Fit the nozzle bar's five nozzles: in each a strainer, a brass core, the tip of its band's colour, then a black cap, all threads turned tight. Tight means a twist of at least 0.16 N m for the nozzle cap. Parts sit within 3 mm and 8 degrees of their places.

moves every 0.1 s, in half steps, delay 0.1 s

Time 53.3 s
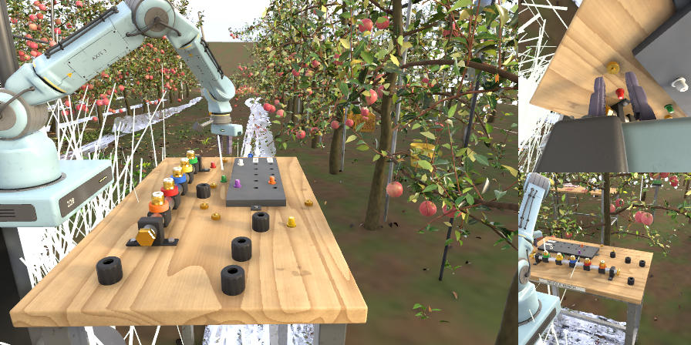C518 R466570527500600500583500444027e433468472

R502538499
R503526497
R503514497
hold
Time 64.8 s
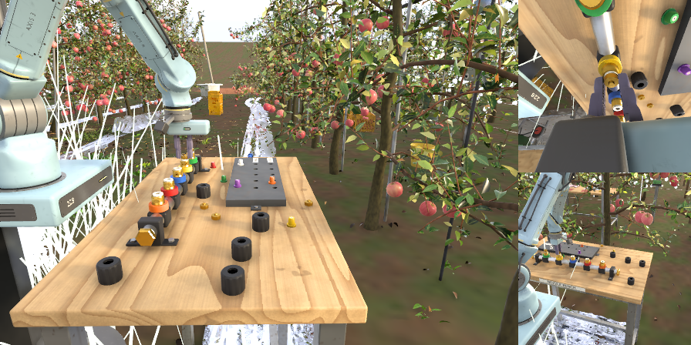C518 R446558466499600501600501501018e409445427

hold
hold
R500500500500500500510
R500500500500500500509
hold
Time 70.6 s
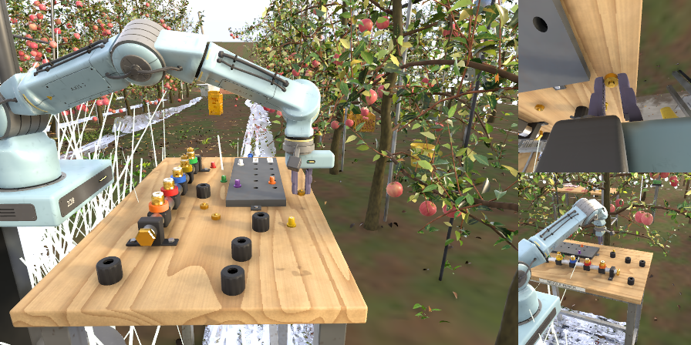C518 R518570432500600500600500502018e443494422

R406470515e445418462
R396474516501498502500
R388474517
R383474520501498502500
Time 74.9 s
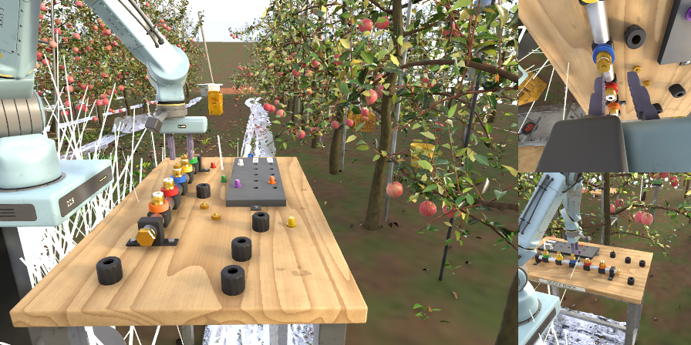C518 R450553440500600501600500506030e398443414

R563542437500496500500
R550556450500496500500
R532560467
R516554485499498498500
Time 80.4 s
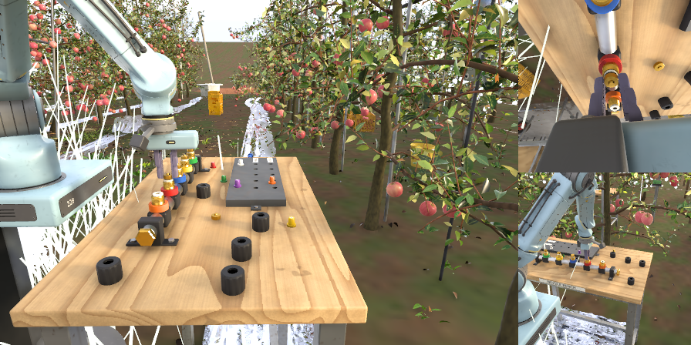C518 R447558423500600501600500510018e394447404

hold
hold
hold
R500500500500500500510
R500500500500500500509
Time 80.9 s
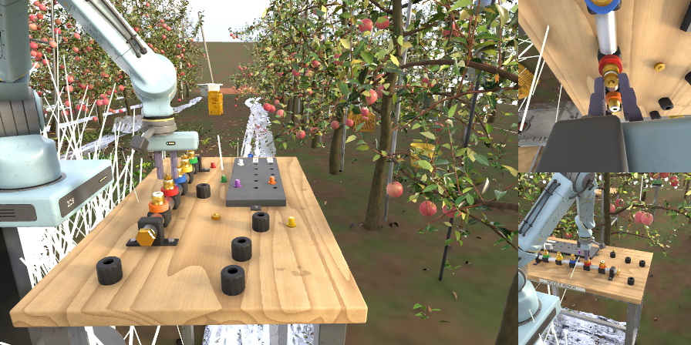C518 R447558423500600501600500510018e394447404

hold
hold
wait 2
R498496501
R496490499500500500503
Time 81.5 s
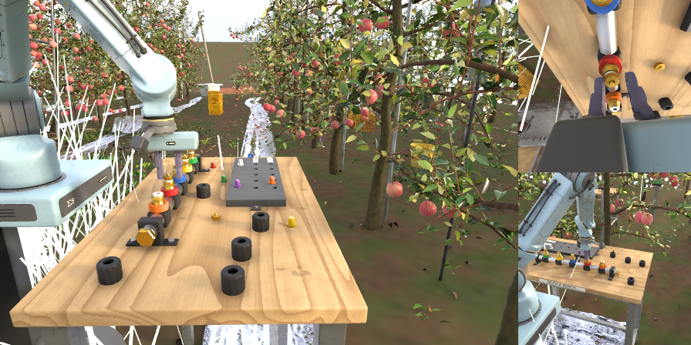C518 R447558423500600501600500510027e394447404

R499476498500500500503
R513468494500500500503
R545478482
R575498471
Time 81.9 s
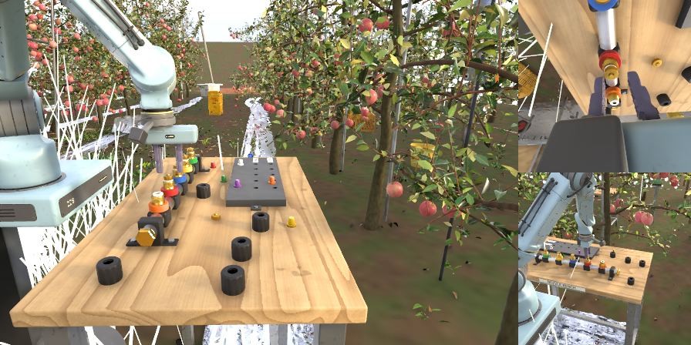C518 R447554422500600501600500510030e392445405

R592522464
R590540467e568566469
R572556474
R551564481
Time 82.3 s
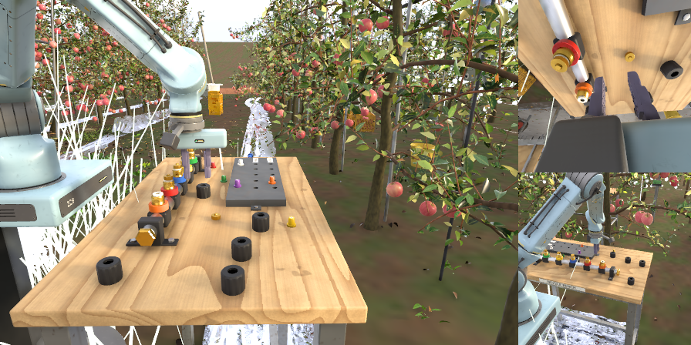C518 R465557416500600501600500510030e403455399

R526554490
R511542495
R503524497
hold
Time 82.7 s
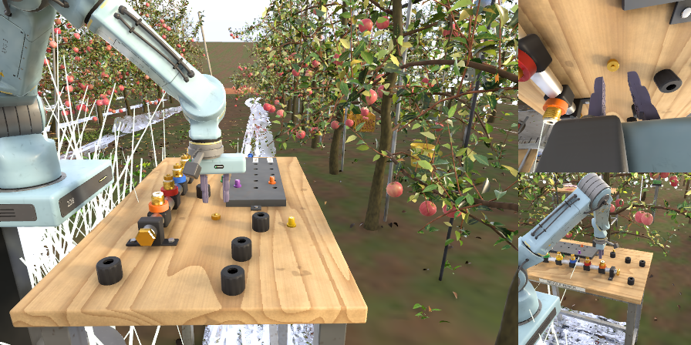C518 R472569413500600501600500510030e411465397

hold
hold
hold
R501518502
R501534502
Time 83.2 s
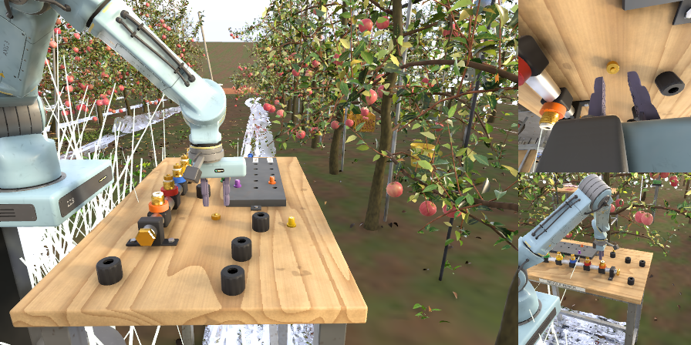C518 R472570413500600501600500510030e412465396

R502536501
R504526501
R502514501
hold
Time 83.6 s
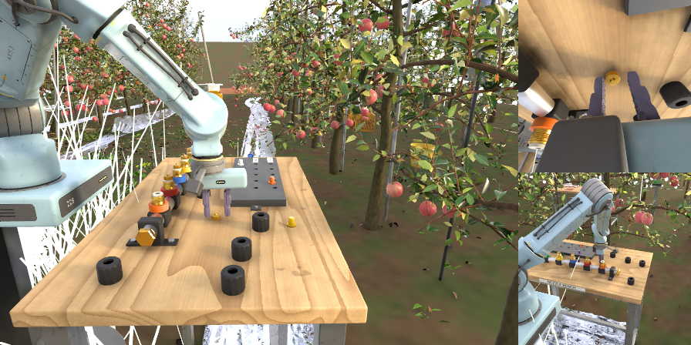C518 R473576413500600501600500510030e415469396

hold
hold
R500500500500500500483
hold
hold
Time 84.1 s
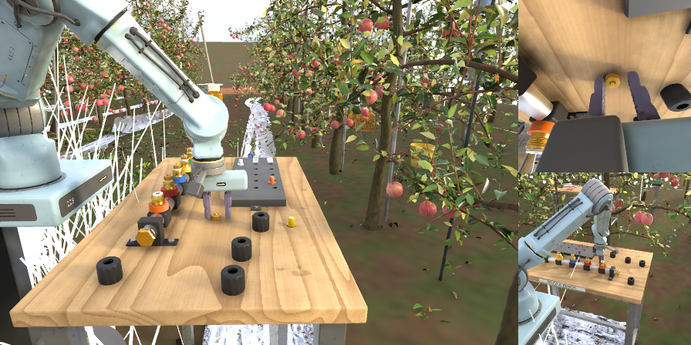C518 R473577413500600501600500510030e415470396

hold
hold
hold
hold
R500500500500500500490
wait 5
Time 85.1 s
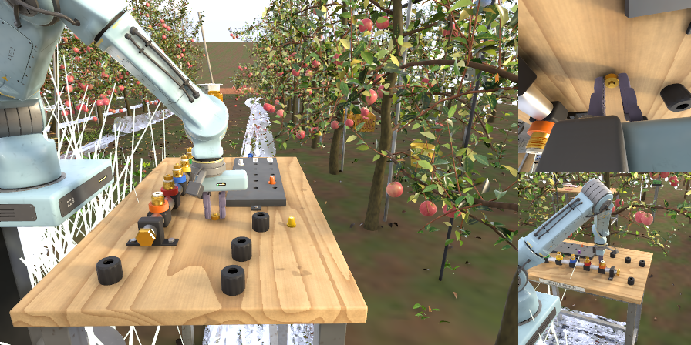C518 R473577413500600501600500510018e415470396

hold
hold
hold
R497482497
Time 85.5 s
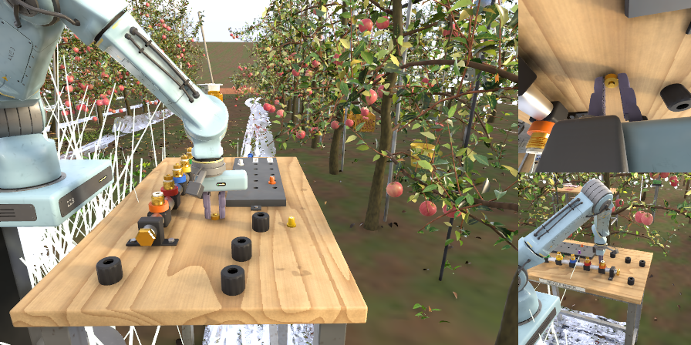C518 R473577413500600501600500510018e415470396

R490460495
R471440488
R450430479e435446492
R431428471e418442491
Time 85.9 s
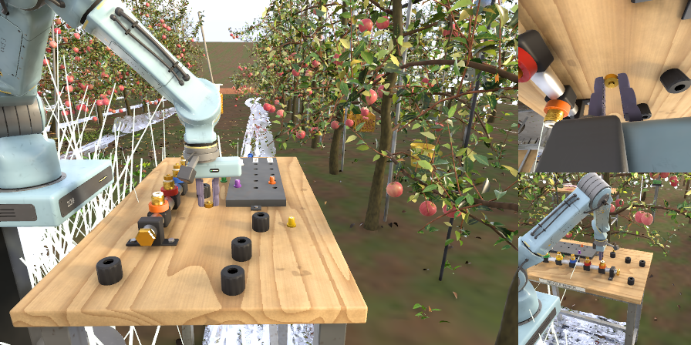C518 R468568411500600501600500510018e410464396

R421434467
R424446468
R433462472501502502500
R452488479
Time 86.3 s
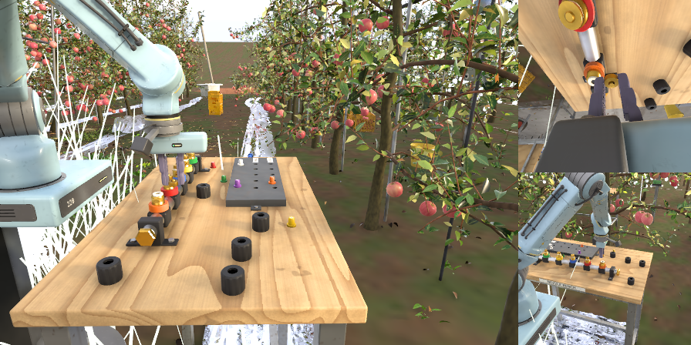C518 R452554404501600501600499509018e392451396

R471510488
R488514493
hold
hold
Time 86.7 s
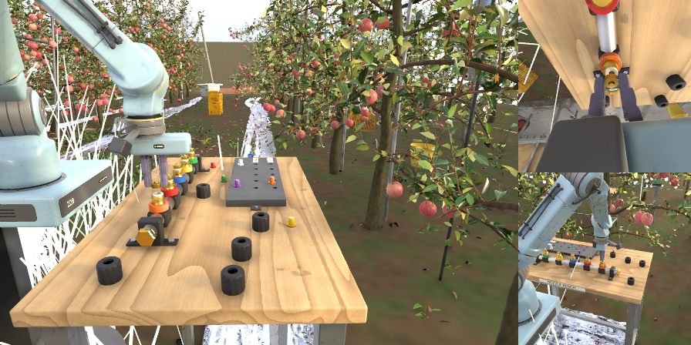C518 R447555402500600501600500509018e387449395

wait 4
R500502500
R500504500
R502506499
R502508499
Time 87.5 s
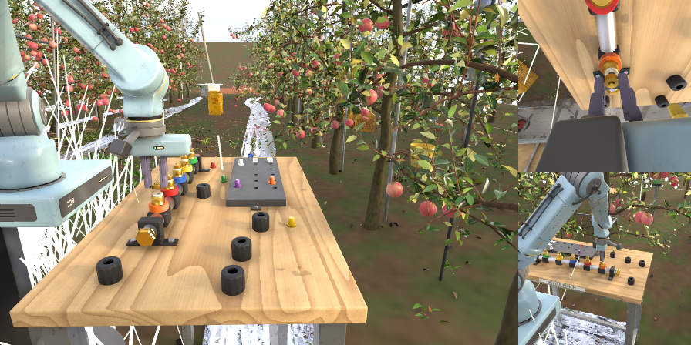C518 R447556402500600501600500509018e387449395

R500508500
R500508500
R500508500
R500506500
